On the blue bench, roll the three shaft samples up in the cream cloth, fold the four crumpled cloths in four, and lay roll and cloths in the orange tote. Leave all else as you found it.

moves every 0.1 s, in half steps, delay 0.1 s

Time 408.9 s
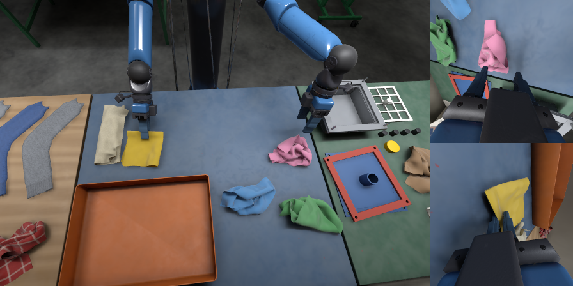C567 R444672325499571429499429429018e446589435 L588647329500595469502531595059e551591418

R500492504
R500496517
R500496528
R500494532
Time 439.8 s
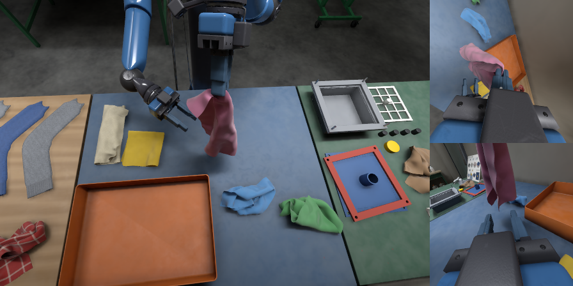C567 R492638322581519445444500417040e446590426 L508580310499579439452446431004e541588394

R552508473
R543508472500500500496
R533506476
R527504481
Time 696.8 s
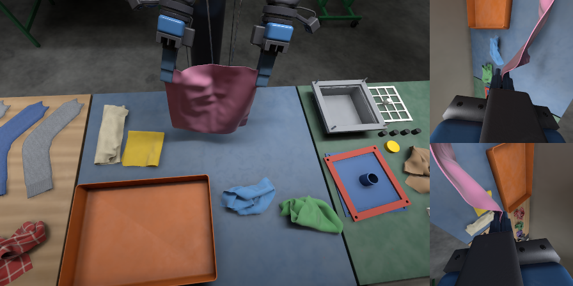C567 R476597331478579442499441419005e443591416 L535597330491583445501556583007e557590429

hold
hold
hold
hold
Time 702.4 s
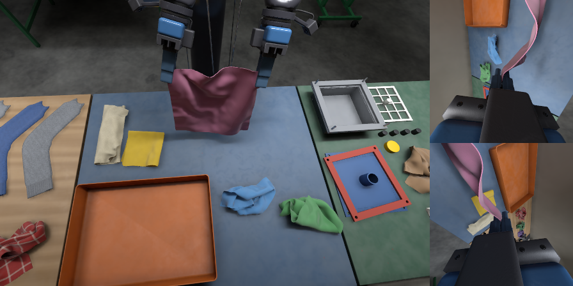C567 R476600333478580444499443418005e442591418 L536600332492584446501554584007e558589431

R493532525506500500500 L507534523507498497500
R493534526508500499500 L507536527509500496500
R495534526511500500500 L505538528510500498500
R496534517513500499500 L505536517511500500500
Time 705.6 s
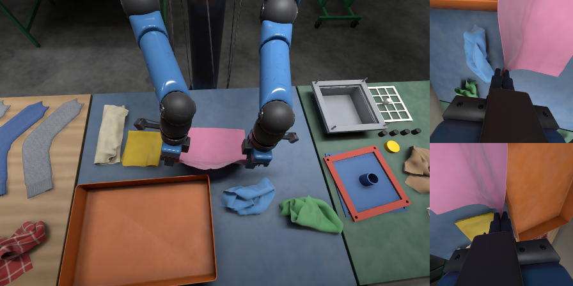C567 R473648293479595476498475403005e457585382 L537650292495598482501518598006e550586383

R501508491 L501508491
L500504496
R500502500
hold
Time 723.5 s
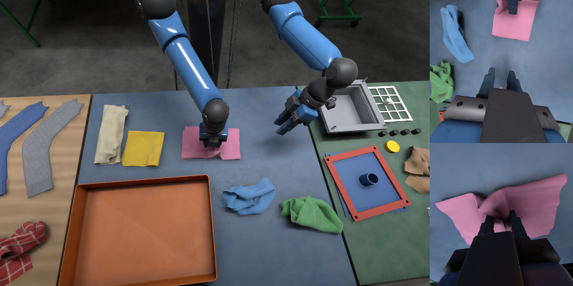C567 R508675321500600499400500501038e468582381 L563643323465592481501521598030e555591409

hold
R498504501502500499493
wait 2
R501504502
R501504502500500500493
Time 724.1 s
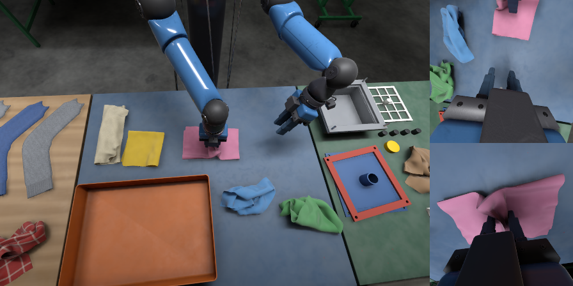C567 R508675321500600500400500501031e468582381 L563643323465592481501521598030e555591409

hold
hold
hold
R498504501500500500493
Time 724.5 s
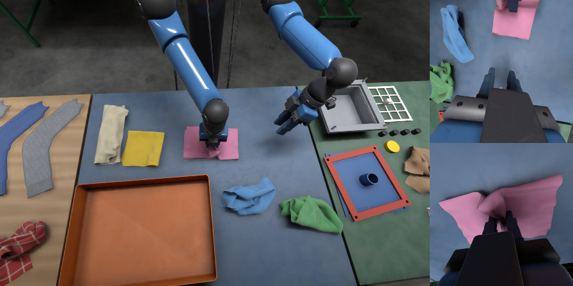C567 R508675321500600500400500502024e468582381 L563643323465592481501521598030e555591409

hold
R498504501500500500493
hold
R499504503500500500494
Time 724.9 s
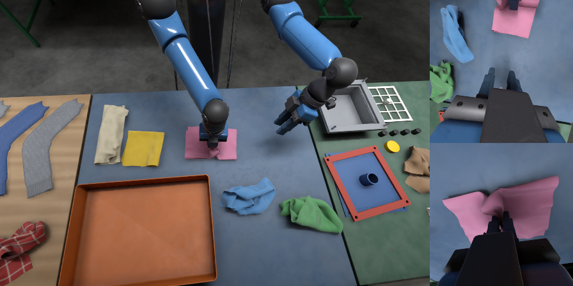C567 R508675321500600500400500501012e468582381 L563643323465592481501521598030e555591409

R499504503500500500494
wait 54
R498500501
R498496501
R498490501
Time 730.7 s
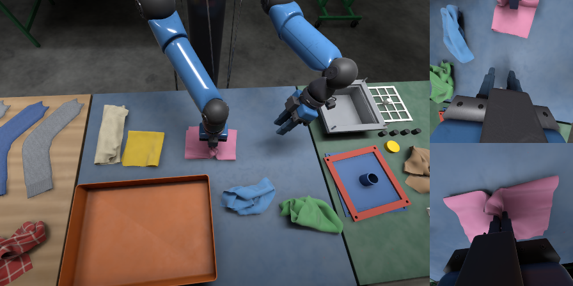C567 R508675321500600500400500501007e468582381 L563643323465592481501521598030e555591409

R501484502
R501478502
R501474502
R500472500
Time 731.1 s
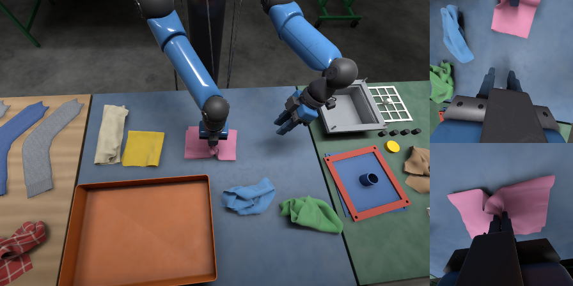C567 R508671321500600500400500501007e466583383 L563643323465592481501521598030e555591409

R498474501
R498478501
R500482500
R502486499
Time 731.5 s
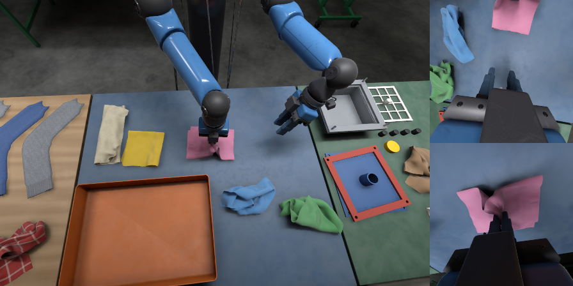C567 R508666321500600500400500501007e465584385 L563643323465592481501521598030e555591409

R502490499
hold
hold
R498500501
hold
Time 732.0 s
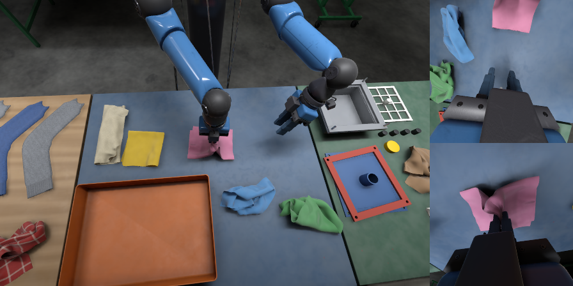C567 R508664321500600500400500501007e465584385 L563643323465592481501521598030e555591409

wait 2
R500496500
R500490500
R500484500
R499478503
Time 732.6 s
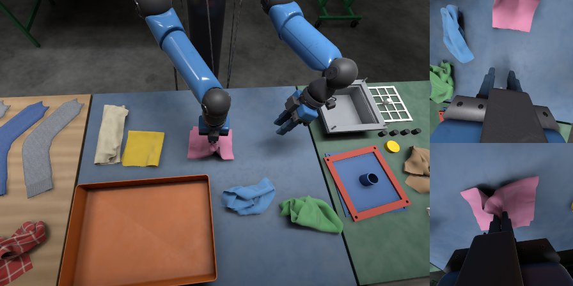C567 R508663321500600500400500501007e465584385 L563643323465592481501521598030e555591409

R499472503
R499466503
R498464501
R498466501
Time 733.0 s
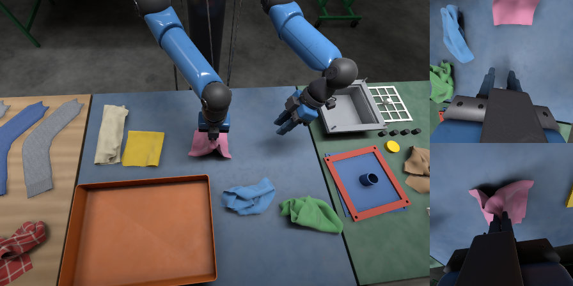C567 R508657321500600500400500501007e463585387 L563643323465592481501521598030e555591409

R498470501501500502500
R499476503
R501482502
R500490500
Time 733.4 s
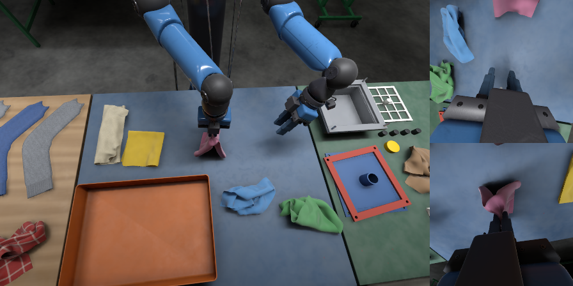C567 R507650322500600500400500501007e463585388 L563643323465592481501521598030e555591409

R500494500
hold
hold
hold
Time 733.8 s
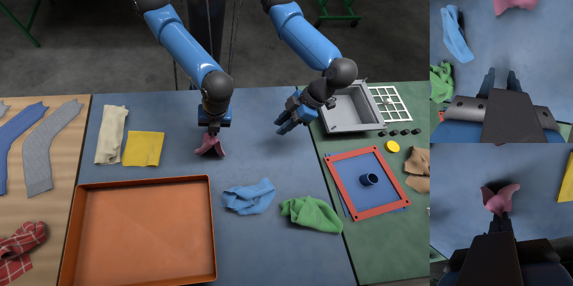C567 R507649322500600500400500501007e463585388 L563643323465592481501521598030e555591409

hold
hold
hold
hold
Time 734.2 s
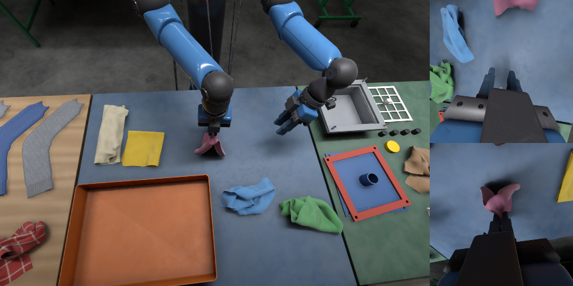C567 R507649322500600500400500501007e463585388 L563643323465592481501521598030e555591409

hold
hold
hold
R496496501
R493492505
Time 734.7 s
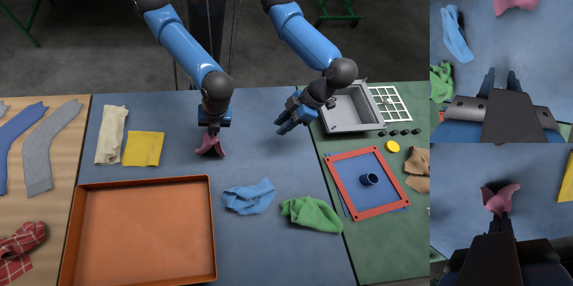C567 R507649322500600500400500501007e463585388 L563643323465592481501521598030e555591409

R491488510
R487482512
R481480516
R473480524
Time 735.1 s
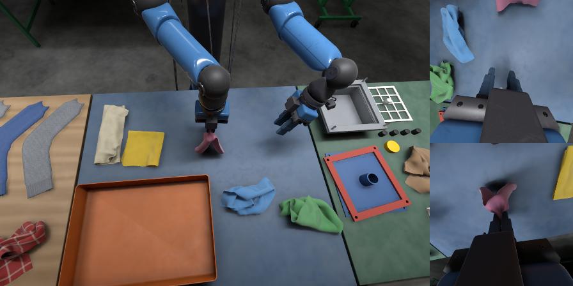C567 R504646324500600500400500501007e460587391 L563643323465592481501521598030e555591409

R464484529501500502500
R457490532500500504500
R453494534500500506500
R451494535500498506500
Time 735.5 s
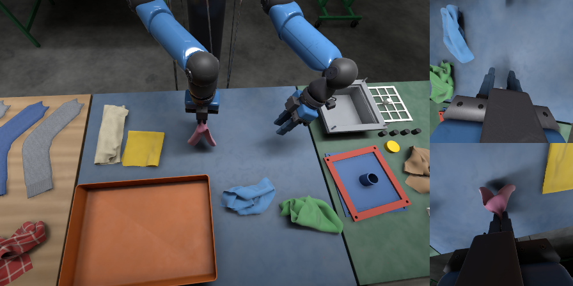C567 R497643330498600499400498501006e456589397 L563643323465592481501521598030e555591409

R451496535500498504500
R453496534500500504500
R453496534500500506500
R453496534500500506500
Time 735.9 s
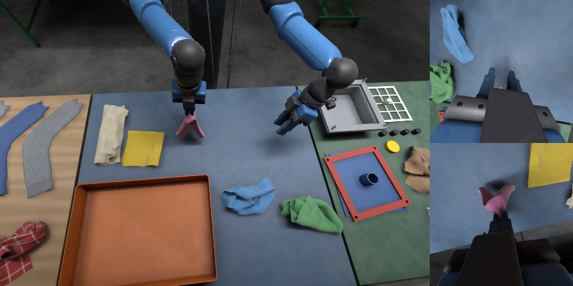C567 R486642338494600499400494501006e450591406 L563643323465592481501521598030e555591409

R451496535500500506500
R451496535500498506500
R450498531500498506500
R449500529501500508500
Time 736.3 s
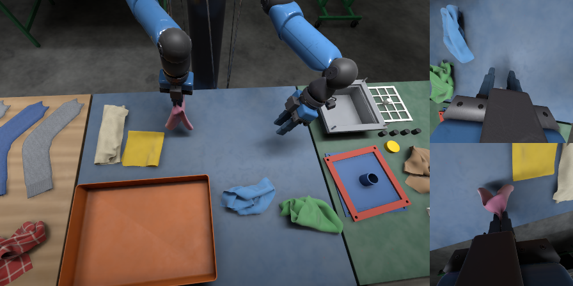C567 R475641345490600499400490500006e445591415 L563643323465592481501521598030e555591409

R447500528500500511500
R445500524500498511500
R444500522500498511500
R444502522501500513500
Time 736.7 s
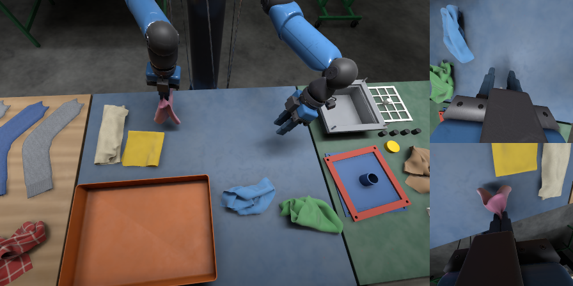C567 R462641352482598499402482499006e441590425 L563643323465592481501521598030e555591409

R444504522501500513500
R444504520499498513500
R442506517499498518500
R445510513499500520500
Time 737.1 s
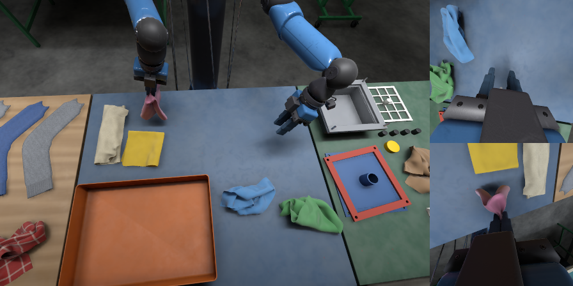C567 R451642356474597499404474498006e439589430 L563643323465592481501521598030e555591409

R454512508501500519490
R463512504500500517500
R472510500500500515500
R478508500498500512500
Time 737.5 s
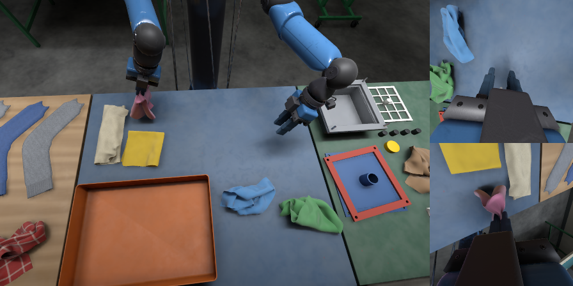C567 R442645357461592499408461498005e439589433 L563643323465592481501521598030e555591409

R485504500499500507500
R489504500500500506500
R494504500500500506500
R498506501500500504500
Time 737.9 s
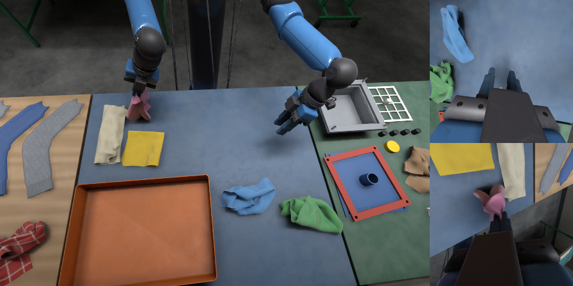C567 R438646357455589499411455498005e439589433 L563643323465592481501521598030e555591409

R498512501500500506500
R497516499500500511500
R500520500499500513500
R506524500499500513500
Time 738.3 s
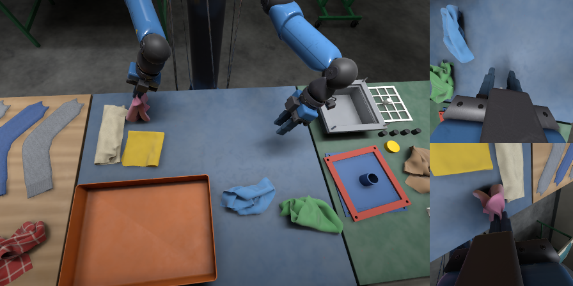C567 R438649357450587499413450498005e439589432 L563643323465592481501521598030e555591409

R515520500501500513500
R522514500500500511500
R526514500499500509500
R526514500499500507500
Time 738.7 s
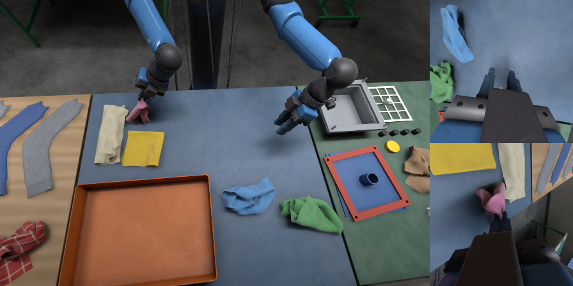C567 R442654357442582499418442499005e438590428 L563643323466592481501521598030e555591409

R525514499500500506500
R524516501500500506500
R524516501500500506500
R523518499
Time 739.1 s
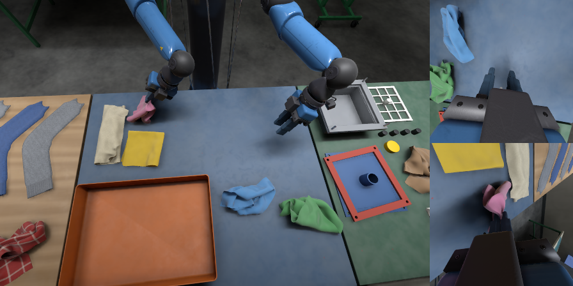C567 R447657357438578498422438499005e440590422 L563643323466592481501521598030e555591409

R523518499501500504500
R522520500500500506500
R522520500500500506500
R522520500500500504500
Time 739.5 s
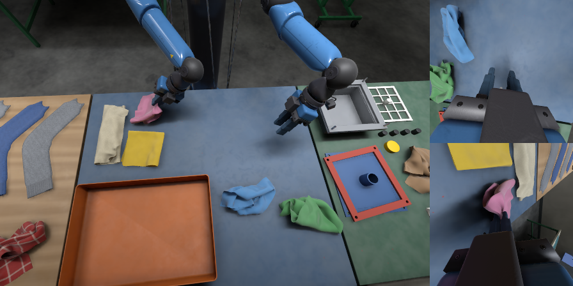C567 R453662357434575499425434498005e444591416 L563643323466592481501521598030e555591409

R522520500500500504500
R520522501500500504500
R519522499500500506500
R519520499500500506500
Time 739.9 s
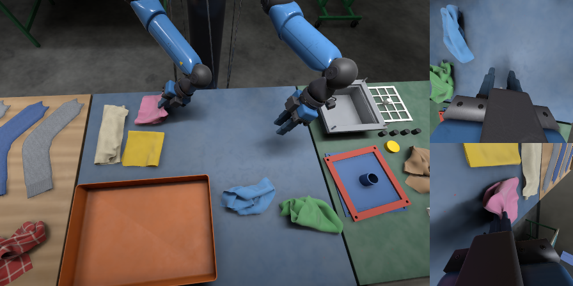C567 R457666357432573498427432499005e447591413 L563643323466592481501521598030e555591409

R517518500500500504500
R511516500
R507512501
R506506500500500500500
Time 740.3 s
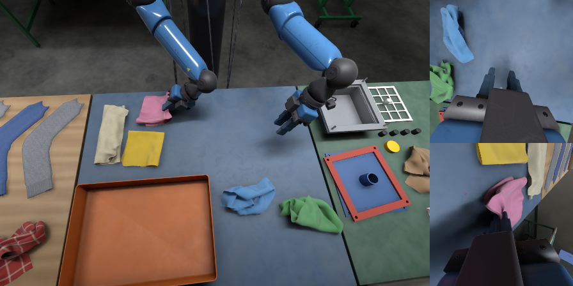C567 R460670357429571498429429499005e451591408 L563643323465592481501521598030e555591409

hold
R500500500
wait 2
R503500501
R504498500
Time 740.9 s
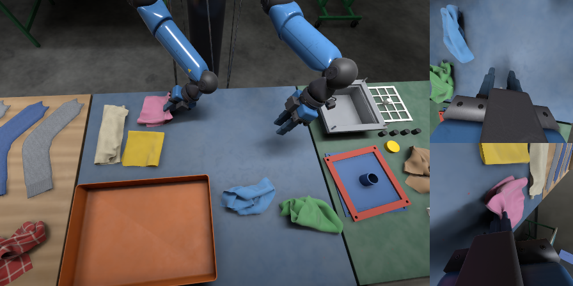C567 R460671357430571498429430499005e452591407 L563643323465592481501521598030e555591409

R506496500
R511496500
R517498500501500502500
R520498501
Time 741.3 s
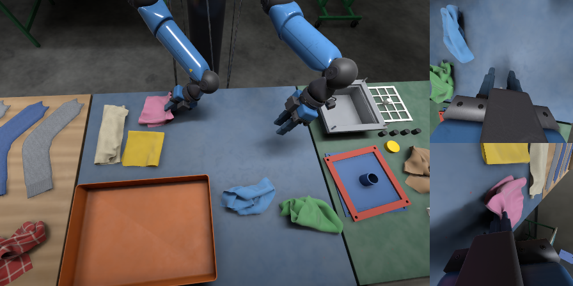C567 R462670357430571498429429499005e453590407 L563643323465592481501521598030e555591409

R517500500
R511504500499500503500
R508502499
R504500500
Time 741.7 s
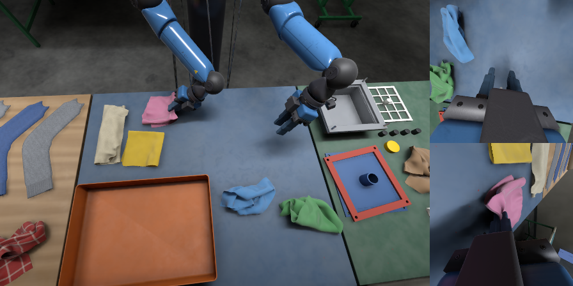C567 R466671357428570498430428499005e456590404 L563643323465592481501521598030e555591409

R503500501
hold
R500500500
hold
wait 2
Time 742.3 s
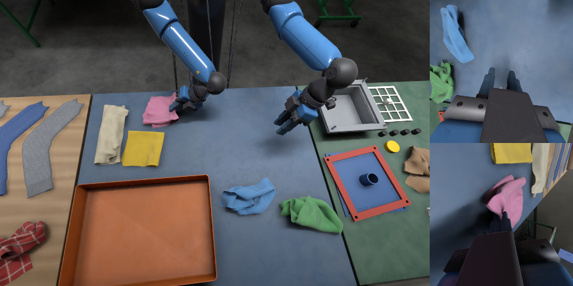C567 R466671357428570498430428499005e457590404 L563643323465592481501521598030e555591409

R498502501501500502511
R498500501
R498496501500500500521
R494492500
R489490500
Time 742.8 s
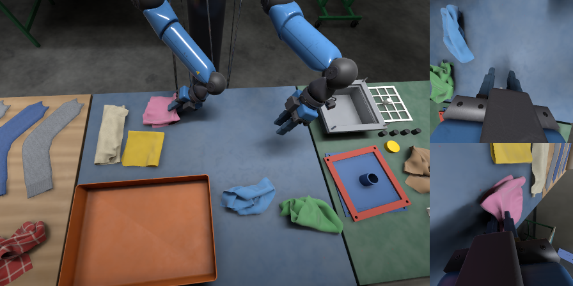C567 R466671357428569498431428499022e457590404 L563643323465592481501521598030e555591409

R501492502
R517494500
R528494500
R532494500
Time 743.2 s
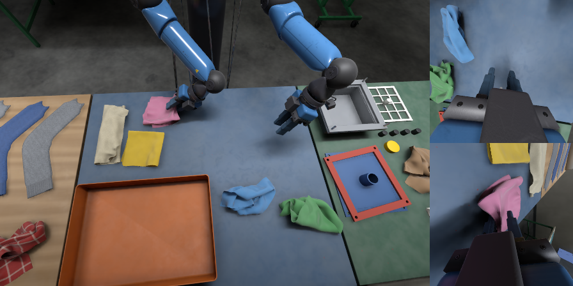C567 R466669357428569498431428499026e456590404 L563643323466592481501521598030e555591409

R535492501
R537488500
R525488499500502496500
R516486496501500491503
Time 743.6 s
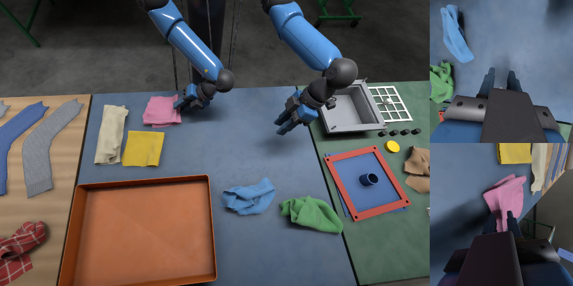C567 R475667357428570498430428499026e461589402 L563643323465592481501521598030e555591409

R513480495501500487500
R518472491501500480504
R523464487500498474500
R521458483499496470500
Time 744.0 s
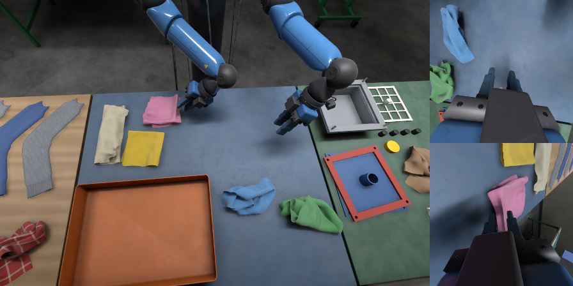C567 R478662355438578498422438498029e456590405 L563643323465592481501521598030e555591409

R512454482496492469500
R503454481494488470500
R494456481493484471500
R490460480491484473500
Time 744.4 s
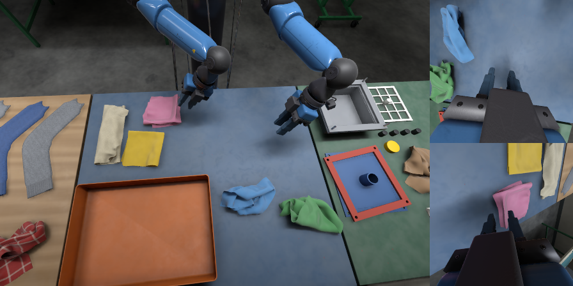C567 R481652351458590492410458494030e447591412 L563643323465592481501521598030e555591409

R490464485491486478500
R491470488493488483500
R494480491496492489500
R497488493497494493500
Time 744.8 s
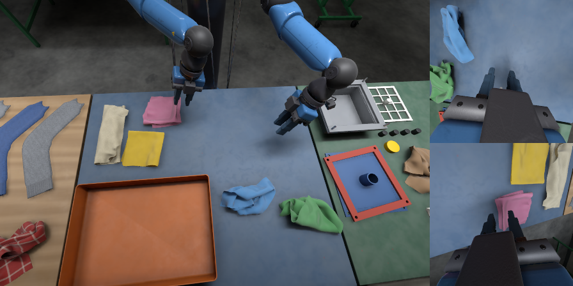C567 R479645348473595484405471487030e442591418 L563643323465592481501521598030e555591409

R499494496
hold
hold
hold
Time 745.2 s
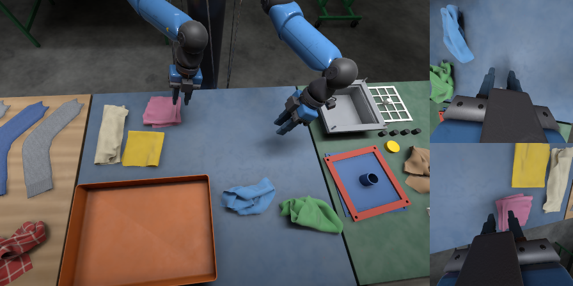C567 R478643347477596482405474484030e441591419 L563643323465592481501521598030e555591409

R500498500497498499500 L499500498500496500500
R499496498497498497500 L500498496502492499500
R497494497497496497500 L500498494504486499500
R496492495496494495500 L498498490506480498500
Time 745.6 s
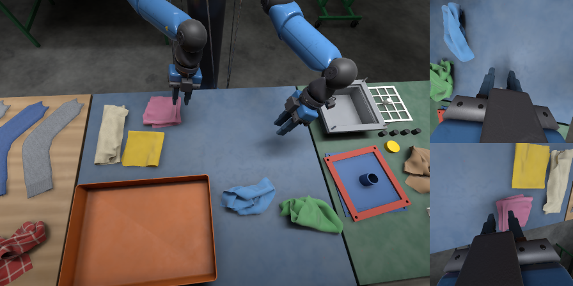C567 R478643347478596480405475484030e441591420 L563643323467592480497520598030e555591409

R495490493493490494500 L497498486507474497500
R497488493491488493500 L498496484507470497503
R496486491491488493500 L497496482508466499500
R494486491493488492500 L497496482510466498504
